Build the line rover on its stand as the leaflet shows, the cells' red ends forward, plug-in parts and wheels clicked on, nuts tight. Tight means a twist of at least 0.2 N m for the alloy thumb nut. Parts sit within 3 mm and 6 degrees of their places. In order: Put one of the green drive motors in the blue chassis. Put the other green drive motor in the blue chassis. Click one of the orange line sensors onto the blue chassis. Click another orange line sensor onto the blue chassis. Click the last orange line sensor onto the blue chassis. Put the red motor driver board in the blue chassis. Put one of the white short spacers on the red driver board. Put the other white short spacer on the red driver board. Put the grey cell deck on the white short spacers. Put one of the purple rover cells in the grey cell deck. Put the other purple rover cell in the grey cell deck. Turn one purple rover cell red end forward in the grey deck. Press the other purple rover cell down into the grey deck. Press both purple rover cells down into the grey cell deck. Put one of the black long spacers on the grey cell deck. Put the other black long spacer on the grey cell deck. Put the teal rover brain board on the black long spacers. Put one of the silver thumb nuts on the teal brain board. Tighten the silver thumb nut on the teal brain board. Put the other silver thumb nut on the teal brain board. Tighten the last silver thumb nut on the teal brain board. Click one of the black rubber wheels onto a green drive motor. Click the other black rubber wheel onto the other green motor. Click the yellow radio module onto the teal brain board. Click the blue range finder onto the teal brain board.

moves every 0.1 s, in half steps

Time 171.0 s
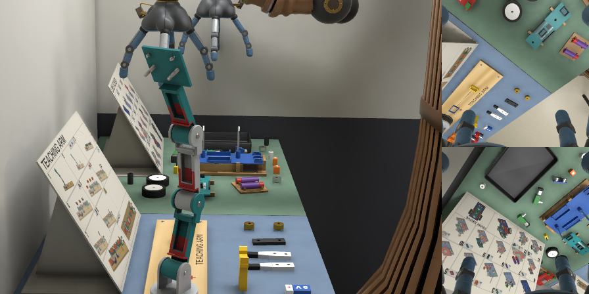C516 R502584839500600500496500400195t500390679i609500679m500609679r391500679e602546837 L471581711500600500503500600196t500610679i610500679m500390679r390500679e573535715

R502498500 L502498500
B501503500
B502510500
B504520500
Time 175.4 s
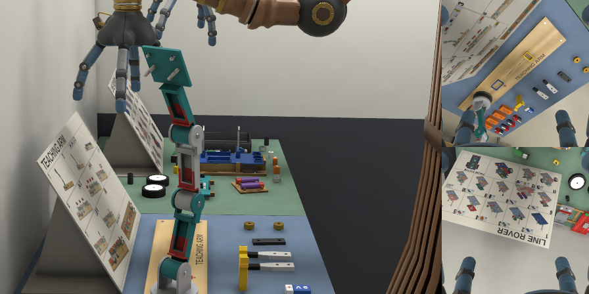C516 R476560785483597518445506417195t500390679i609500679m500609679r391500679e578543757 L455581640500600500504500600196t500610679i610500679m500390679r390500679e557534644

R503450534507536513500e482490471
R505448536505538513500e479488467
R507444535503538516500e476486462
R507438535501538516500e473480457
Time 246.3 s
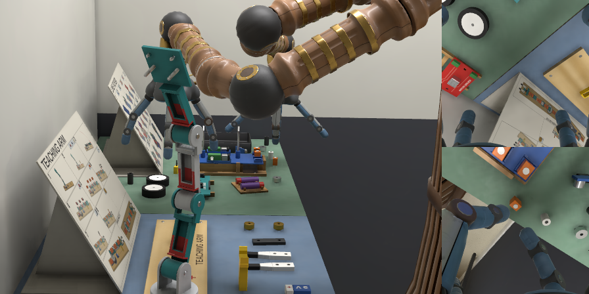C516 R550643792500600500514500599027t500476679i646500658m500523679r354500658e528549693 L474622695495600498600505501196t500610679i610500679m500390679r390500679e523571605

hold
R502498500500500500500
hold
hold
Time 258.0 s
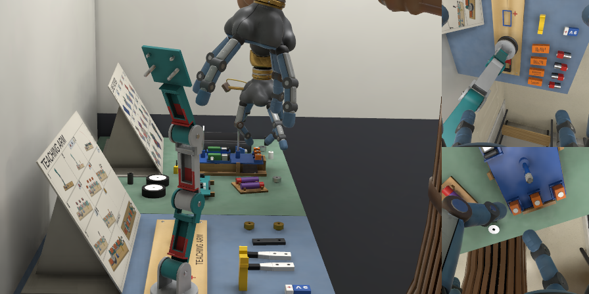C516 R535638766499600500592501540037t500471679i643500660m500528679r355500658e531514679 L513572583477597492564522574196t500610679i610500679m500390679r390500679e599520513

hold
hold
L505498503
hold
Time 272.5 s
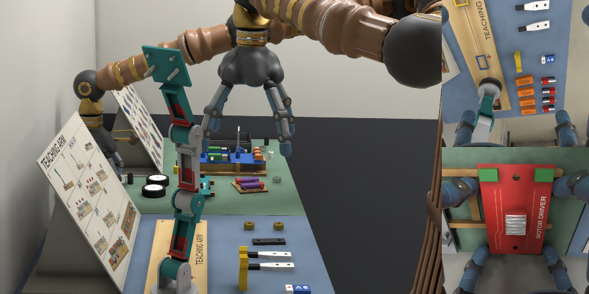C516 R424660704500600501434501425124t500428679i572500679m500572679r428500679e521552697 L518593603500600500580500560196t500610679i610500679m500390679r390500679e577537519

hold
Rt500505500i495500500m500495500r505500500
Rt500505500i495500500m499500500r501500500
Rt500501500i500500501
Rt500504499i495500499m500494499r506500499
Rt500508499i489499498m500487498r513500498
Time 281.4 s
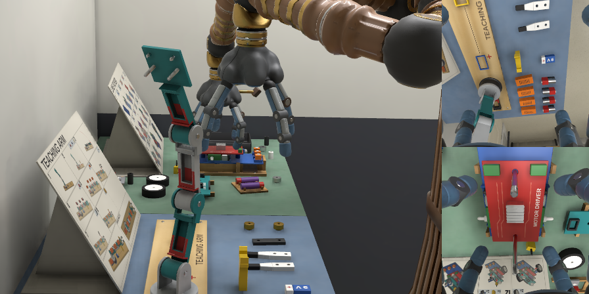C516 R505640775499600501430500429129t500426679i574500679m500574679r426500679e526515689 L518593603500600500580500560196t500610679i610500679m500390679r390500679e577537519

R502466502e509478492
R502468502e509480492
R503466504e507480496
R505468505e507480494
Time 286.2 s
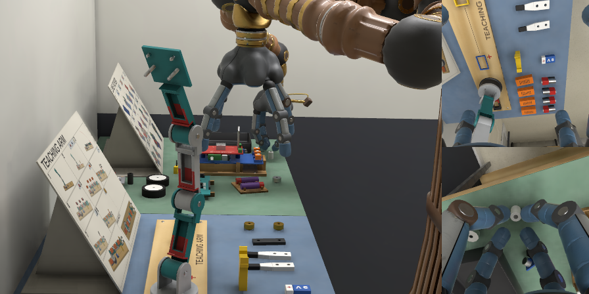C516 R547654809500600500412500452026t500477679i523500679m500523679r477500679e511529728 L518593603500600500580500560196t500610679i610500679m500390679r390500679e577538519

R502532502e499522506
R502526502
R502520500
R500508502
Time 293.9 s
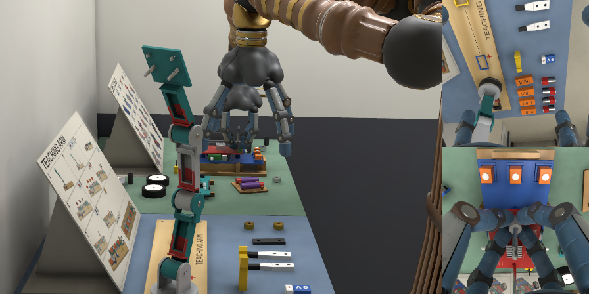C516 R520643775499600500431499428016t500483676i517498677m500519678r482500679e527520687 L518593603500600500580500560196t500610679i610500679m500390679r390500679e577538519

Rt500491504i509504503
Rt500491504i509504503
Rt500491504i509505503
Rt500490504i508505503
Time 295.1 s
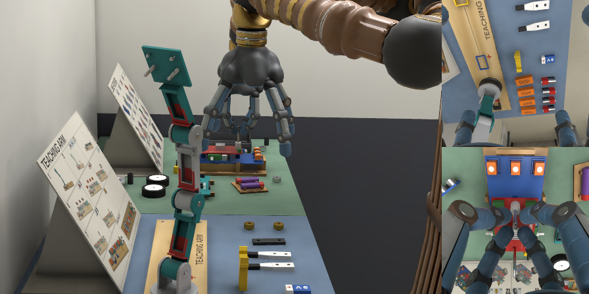C516 R520631775499600500431499428018t500480677i520500677m500518677r483500677e530511685 L518593603500600500580500560196t500610679i610500679m500390679r390500679e577538519

R501472504i501500502r495500502e507482496
R501476504e506482499
R498476509500504500500t500499500i501500500m500502500r498500500
R493480514500508500500i501500500
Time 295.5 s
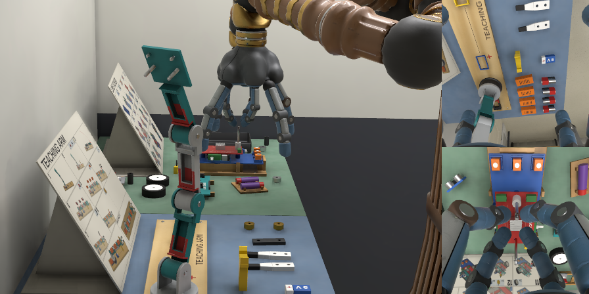C516 R520625776499600500430499429023t500478679i522500679m500522679r478500679e531507685 L518593603500600500580500560196t500610679i610500679m500390679r390500679e577538519

R487486519500512498500r499500500
R481490526500516498500
R471496540500524498500
R462500555500532498500e468516545
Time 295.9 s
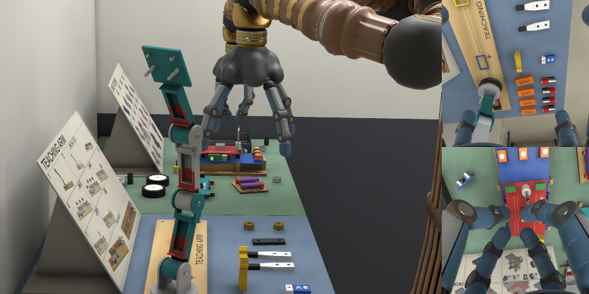C516 R515623782500600500421500439025t500478679i523500679m500523679r478500678e528507689 L518593603500600500580500560196t500610679i610500679m500390679r390500679e577538519

R450506567500542498500e460524563
R437512584499552496500e452540575
R429518594501556496500e452550583
R428522596504558497500e458552584
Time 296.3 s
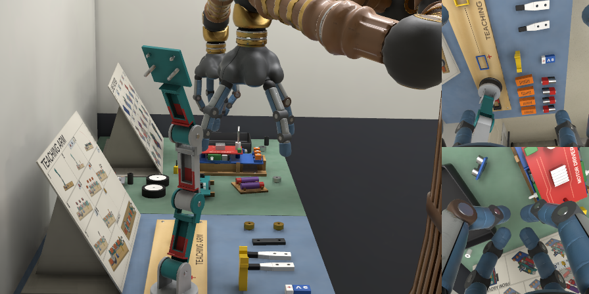C516 R502626800504600500404504472025t500478679i523500679m500523679r478500678e518515706 L518593603500600500580500560196t500610679i610500679m500390679r390500679e577538519

R427524594504560497500e462552593
R429524594504560497500
R429526594504560499500
R427532594504558499500
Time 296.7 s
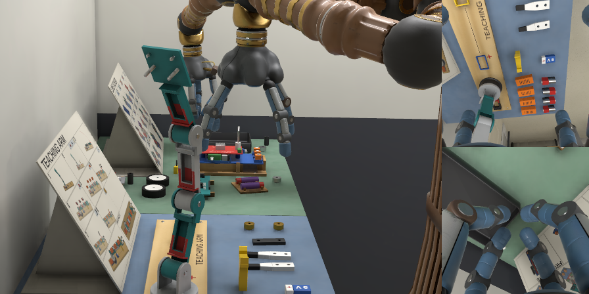C516 R486631821508600499402508519025t500477679i523500679m500523679r478500678e512528728 L518593603500600500580500560196t500610679i610500679m500390679r390500679e577538519

R429534594506558499500e486560611
R433534591506556499500e495554615
R437534584506552501500e501556616
R448536578506546501500e510554610
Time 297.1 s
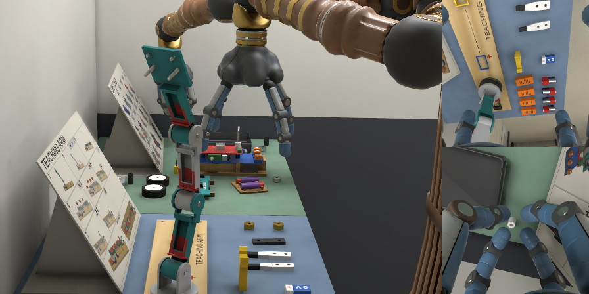C516 R471639841512599499419510558025t500477679i523500679m500523679r478500678e511540753 L518593603500600500580500560196t500610679i610500679m500390679r390500679e577538518

R466534562504536501500e515544593
R486532542503522504500e513532563
R497522523503510504500
R502508508
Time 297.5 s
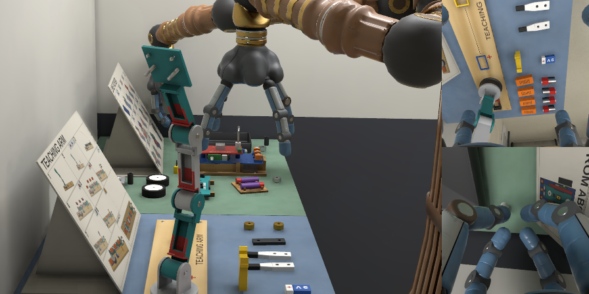C516 R467646851513599499432510573025t500477679i523500679m500523679r478500679e514548768 L518593604500600500580500560196t500610679i610500679m500390679r390500679e577538518

hold
hold
hold
hold
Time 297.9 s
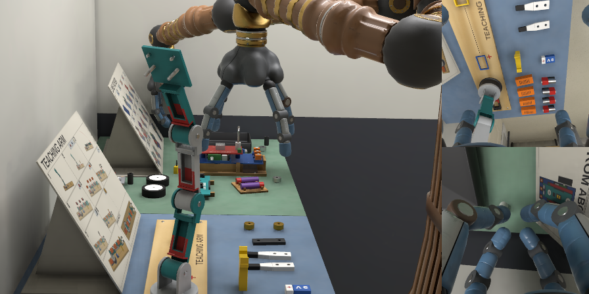C516 R467646851512599500432509573025t500477679i523500679m500523679r478500679e513548768 L518593604500600500580500560196t500610679i610500679m500390679r390500679e577538518

hold
R502498500
R502498498
hold
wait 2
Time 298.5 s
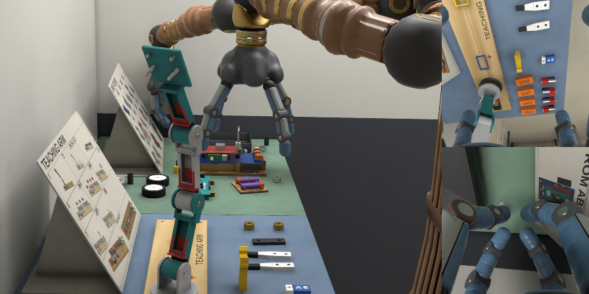C516 R466646851512599500432509573025t500477679i523500679m500523679r478500679e513548767 L518593604500600500580500560196t500610679i610500679m500390679r390500679e577538519

R511512506
R520526510
R527536511
R526538509
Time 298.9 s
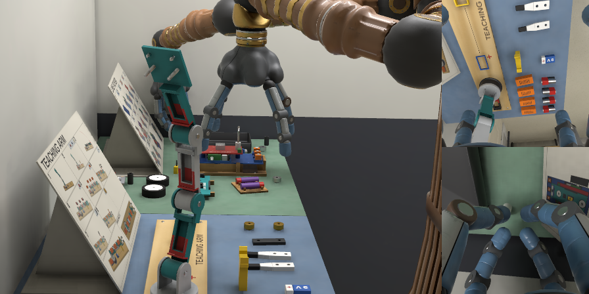C516 R470651852512599499432509573025t500477679i523500679m500523679r478500679e514551768 L518593604500600500580500560196t500610679i610500679m500390679r390500679e577538518

R524534505
R518528500
R514522497e502510502
R512516500
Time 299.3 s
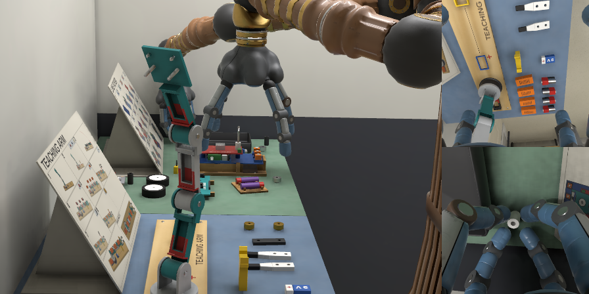C516 R474658853512599499432509573025t500477679i523500679m500523679r478500679e514554768 L518593604500600500580500560196t500610679i610500679m500390679r390500679e577538519

R506506501
R504502499
hold
Rt500504500i495500500m500496500r504500500
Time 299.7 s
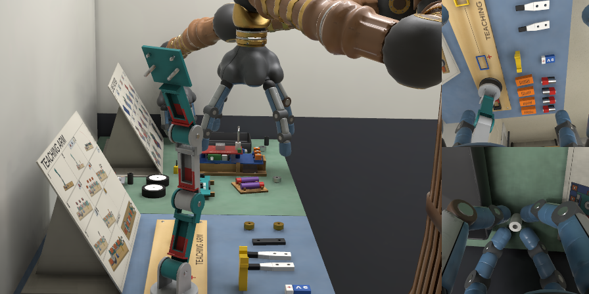C516 R474659853512599500432509573025t500478679i523500679m500523679r478500679e514554767 L518593604500600500580500560196t500610679i610500679m500390679r390500679e577538519

hold
Rt500504500i494500500m500495500r505500500
Rt500504500i494500499m500495500r505500500
Rt500504500i494500499m500495500r505500500
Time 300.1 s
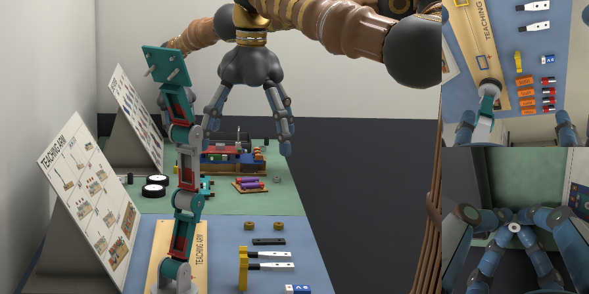C516 R474659853512599500432509573014t500483679i516500679m500517679r483500679e514554767 L518593604500600500580500560196t500610679i610500679m500390679r390500679e577538519

Rt500504500i494500500m500495500r505500500
Rt500499500i499500500m500497500r500500499
Rt500505497i491500495m500492495r509500495
Rt500511493i483500488m500484489r517500489
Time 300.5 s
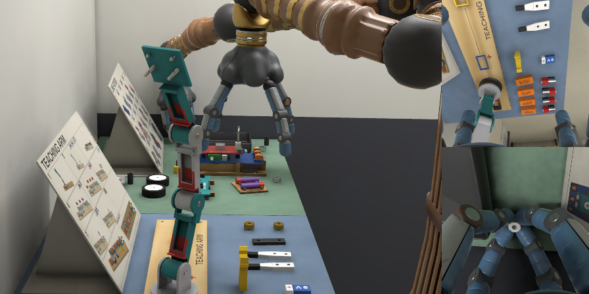C516 R474659853512599500432509573011t500484679i514500679m500515679r484500679e514554767 L518593604500600500580500560196t500610679i610500679m500390679r390500679e577538519

Rt500515491i477500485m500479486r523500486
Ri479500486
hold
hold
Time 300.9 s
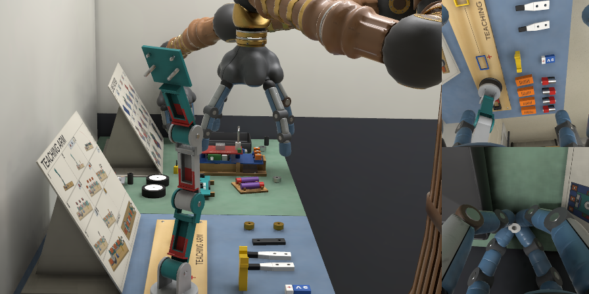C516 R474659853512599500432509573009t500485678i514500678m499514678r485500678e514554767 L518593604500600500580500560196t500610679i610500679m500390679r390500679e577538519

R492480502r521501487
R484460499
R476448495
R475446487
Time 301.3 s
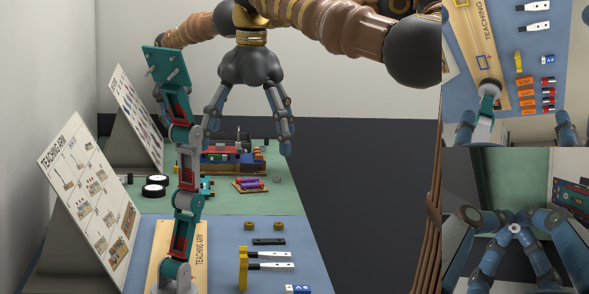C516 R470651852512599500432509573009t500485678i514500678m499514678r485500678e514551767 L518593604500600500580500560196t500610679i610500679m500390679r390500679e577538519

R484444473e492466479
R501446455
R523446430498500502500
R541448410e490456390
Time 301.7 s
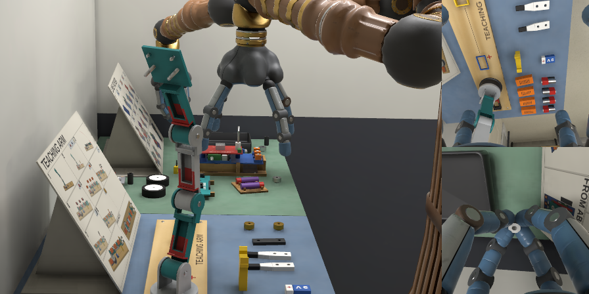C516 R471639840510599499432508573009t500485678i514500678m499514678r485500678e511542754 L518593604500600500580500560196t500610679i610500679m500390679r390500679e577538519

R554450401500498500500e496452380
R559452400e505456385 L502500500500500500500
R560456402500500500500e514458387 L502498502
R558456403e521458392
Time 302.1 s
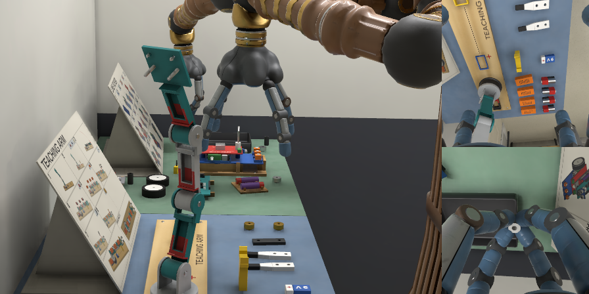C516 R483629817508600500431505572009t500485678i514500678m499514678r485500678e511530727 L518593603500600500580500560196t500610679i610500679m500390679r390500679e577538519

R557458401498498498500i479499487m501481488r521500487e526462399
R553460398498498498500e534464397
R544466393498498500500e542466396
R535472391498498500500e548470396
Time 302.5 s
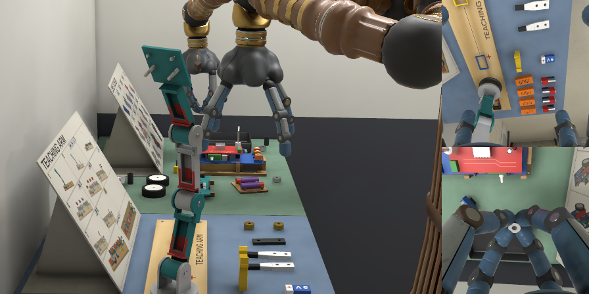C516 R493621793506600500430504571009t500485678i514500678m500514678r485500678e519520702 L518593603500600500580500560196t500610679i610500679m500390679r390500679e577538519

R522484396500498500500e547480411
R510498410498496500500e542490426
R506514440498498500500e526504456
R504524471
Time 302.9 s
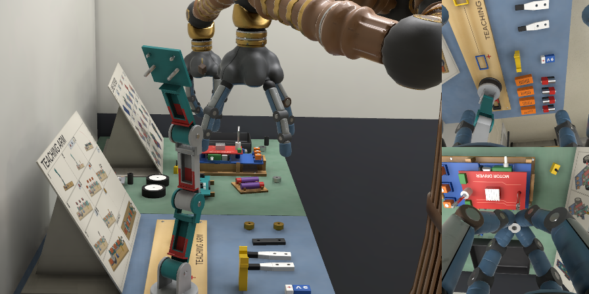C516 R494621776505600500429504570009t500485678i514500678m500514678r485500678e528517685 L518593603500600500580500560196t500610679i610500679m500390679r390500679e576538519

R502518491
hold
hold
hold
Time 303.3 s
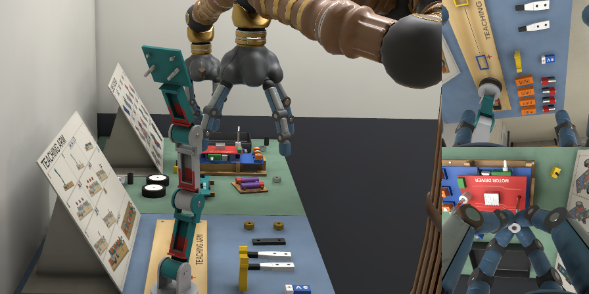C516 R494623775506600500429504570009t500485678i514500678m500514678r485500678e528518685 L518593603500600500580500560196t500610679i610500679m500390679r390500679e576538519

R500502500500498500500
R498504500
R500506500500500498500
R500506502
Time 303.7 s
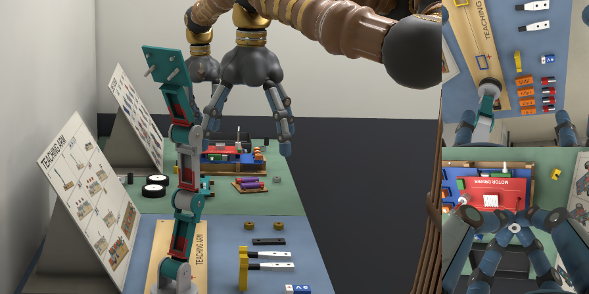C516 R494624775507600500428505570009t500485678i514500678m500514678r485500678e528519685 L518593603500600500580500560196t500610679i610500679m500390679r390500679e577538519

R502506502
R502506502
R502508502
R502510502
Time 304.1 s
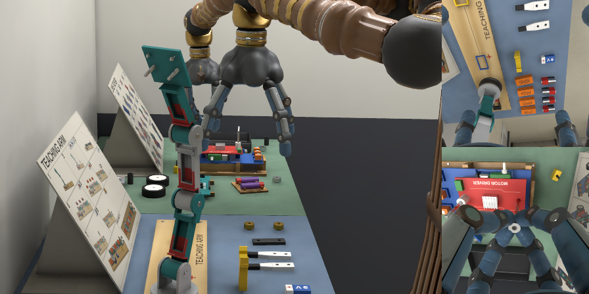C516 R494626775507600500428505570009t500485678i514500678m500514678r485500678e528521685 L518593603500600500580500560196t500610679i610500679m500390679r390500679e577538519

R503510504
R503510504
R503510504
hold
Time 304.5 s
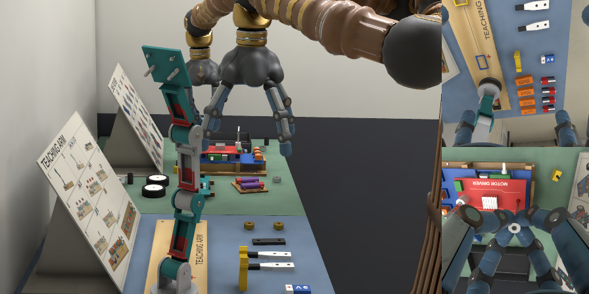C516 R494626775507600500428505570008t500485678i514500678m500513677r485499678e528521685 L518593603500600500580500560196t500610679i610500679m500390679r390500679e576538519

R503510504i478499486m501482489r520501488
hold
hold
R503504504
R503496504
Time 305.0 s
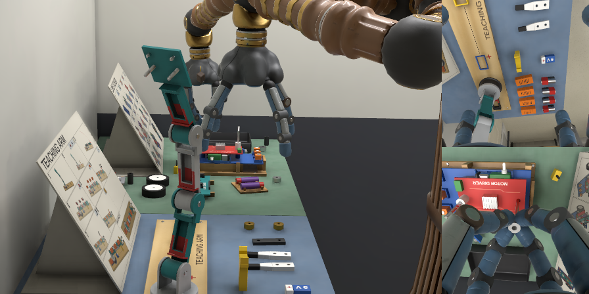C516 R494626775507600500428505570009t500485678i514500678m500514678r485499678e528521685 L518593603500600500580500560196t500610679i610500679m500390679r390500679e576538519

R503488504
R502484502
R504488501
hold
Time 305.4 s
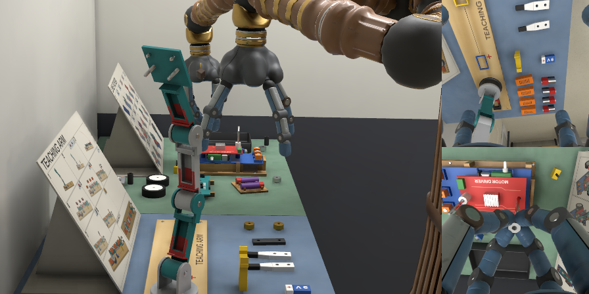C516 R494623775507600500428505570009t500485678i514500678m500514678r485500678e528520684 L518593603500600500580500560196t500610679i610500679m500390679r390500679e577538519

hold
hold
hold
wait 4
R500502502
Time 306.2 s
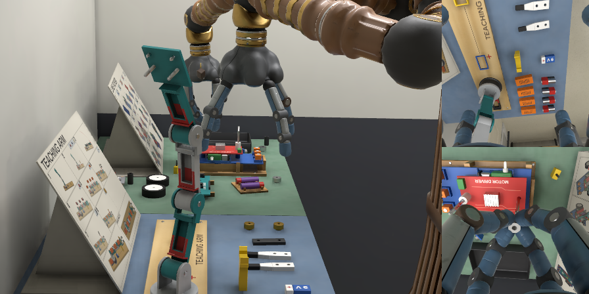C516 R494624775507600500428505570009t500485678i514500678m500514678r485500678e528520684 L518593603500600500580500560196t500610679i610500679m500390679r390500679e577538519

R500506502e498500502
R500508502
R502506502t500514492i478498486m501483490r520500488
R502508502
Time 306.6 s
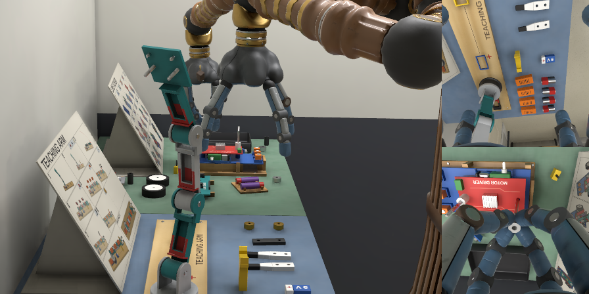C516 R494625775507600500428505570009t500485678i514499678m500514678r485500678e528520685 L518593603500600500580500560196t500610679i610500679m500390679r390500679e577538519

R502510502
R503510504
R503508504
R502504502
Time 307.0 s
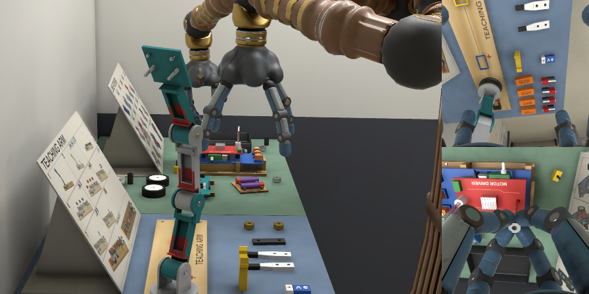C516 R494627775507600500428505570009t500485678i514499678m500514678r485500678e527522685 L518593603500600500580500560196t500610679i610500679m500390679r390500679e577538519

hold
hold
R502516502
R502534502
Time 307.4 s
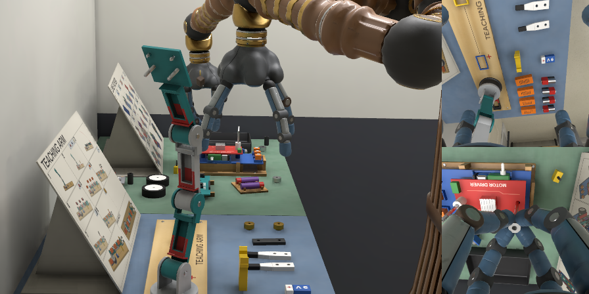C516 R494630775507600500428505570009t500485678i514500678m500514678r485500678e527523685 L518593603500600500580500560196t500610679i610500679m500390679r390500679e577538519

R503544504e493526506
R502544502e495526503
R502542502500500502500e496528501
R502538502e495524505
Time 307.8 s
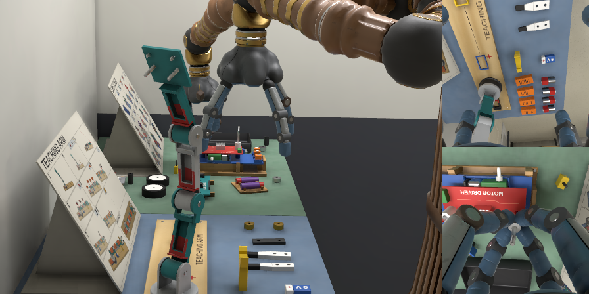C516 R494640775507600500428505570009t500485678i514499678m500514678r485500678e526528686 L518593603500600500580500560196t500610679i610500679m500390679r390500679e577537519

R502528502
R502518502
R502508502
R502502502t500511494i483499490m500487493r515499492
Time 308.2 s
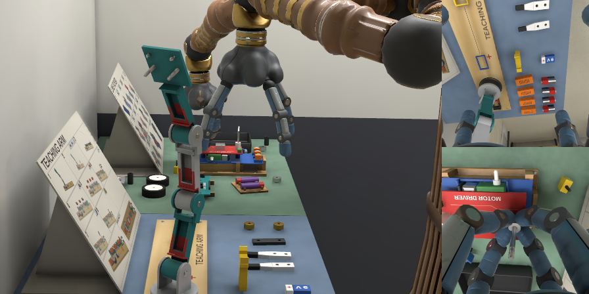C516 R494643775506600500428504570009t500485678i514500678m500514678r485500678e526531687 L518593603500600500580500560196t500610679i610500679m500390679r390500679e577538519

Rt500504498i494500497m500495498r505500498
Rt500499500i501500500m500501500r499500500
Rt500499500i501500500
Rt500498499i501500499m500502499r499500499
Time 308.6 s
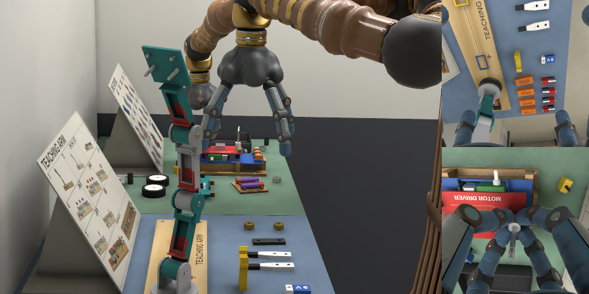C516 R494643775506600500428504570013t500483678i516500679m500516679r483500679e526531687 L518593603500600500580500560196t500610679i610500679m500390679r390500679e577538519

Rt500498499i502500499m500502499r498500499
Rt500495500i506500500m500505500r496500500
Ri506500500r495500500
Rt500497501m500504501r496500501
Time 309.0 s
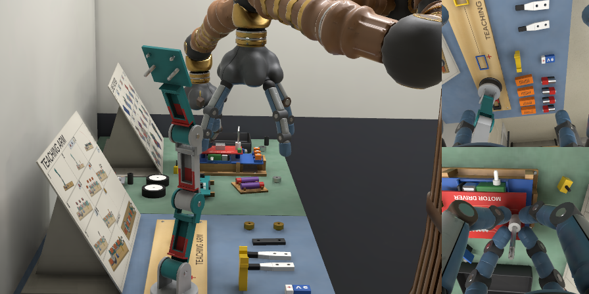C516 R494643775506600500428504570022t500479678i521500678m500520678r479500678e526531687 L518593603500600500580500560196t500610679i610500679m500390679r390500679e577538519

hold
Ri501500501
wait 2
R502478502
R502454502
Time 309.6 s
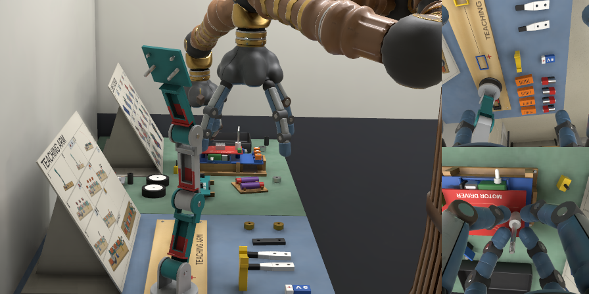C516 R494640775506600500428504570024t500478679i522500679m500521679r478500679e526530686 L518593603500600500580500560196t500610679i610500679m500390679r390500679e577538519

R502444502e507468493
R503448504e504468499
R500460502
R503474504
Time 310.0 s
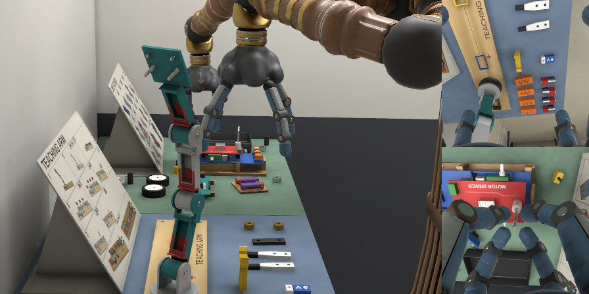C516 R494630775506600500428504570024t500478679i522500679m500521679r478500679e527523685 L518593603500600500580500560196t500610679i610500679m500390679r390500679e577538519

R501480504
R502484502
R502484498
R499486496t500497500i503500500m500504500r497500500
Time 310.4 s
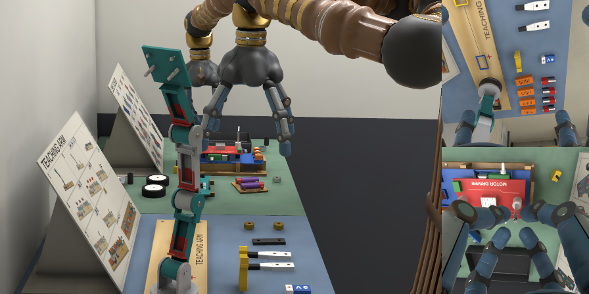C516 R494626774506600500428504570024t500478679i522500679m500521679r478500679e528521684 L518593603500600500580500560196t500610679i610500679m500390679r390500679e577538519

R496488493t500491500i508500500m500509500r492500500
R496490489t500486500i514500500m500514500r486500500
R489490476t500484500i517500500m500517500r483500500e510492488
R481492459t500483500i518500500m500519500r481500500e516494478
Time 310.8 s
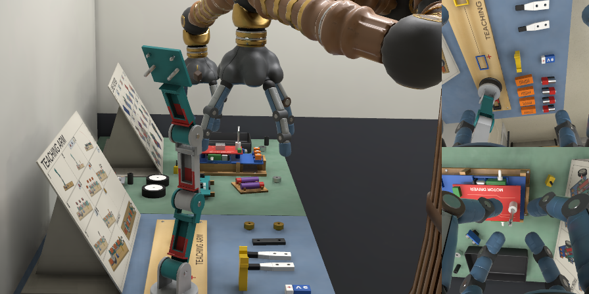C516 R491624770506600500428504570055t500462679i537500679m500537678r463500679e530520682 L518593603500600500580500560196t500610679i610500679m500390679r390500679e577538519

R471496437t500483500i519500500m500519500r481500500e524502467
R459504417500498502500t500483500i518500500m500518500r482500500e531506459
R452512402i513500500e532514457
R448514396498498502500e532514459
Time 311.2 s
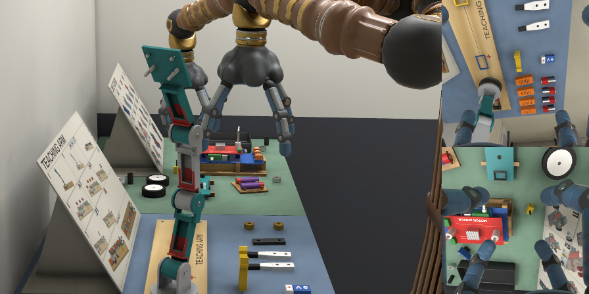C516 R481626750506600501428504569094t500443679i557500679m500556678r444500679e536520673 L518593603500600500580500560196t500610679i610500679m500390679r390500679e577538519

R448516394e528516466
R448518394e525518471
R443520399499498504500e516526478
R435522411e506526491
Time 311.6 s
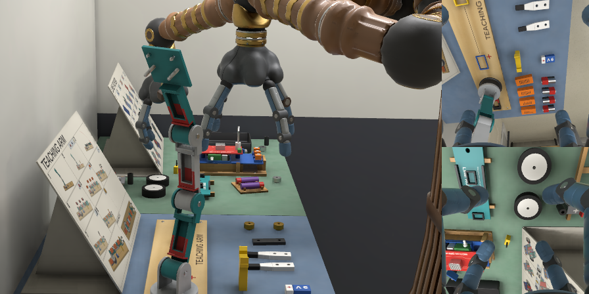C516 R467630727504600501427503568096t500442679i558500679m500558678r442500679e542524666 L518593603500600500580500560196t500610679i610500679m500390679r390500679e576538519

R424524438497498505500
R413528473497498505500
R403532515497498505500e440546565
R399536547499498506500e428544586
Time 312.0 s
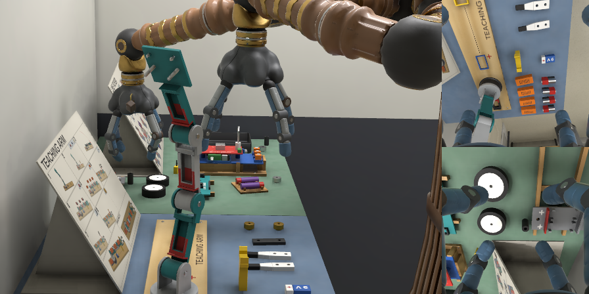C516 R447637724503600501426502567096t500442679i558500679m500558678r442500679e534533674 L518593603500600500580500560196t500610679i610500679m500390679r390500679e576538519

R408536557497498507500
R421534553
R444532538499498504500
R468528523
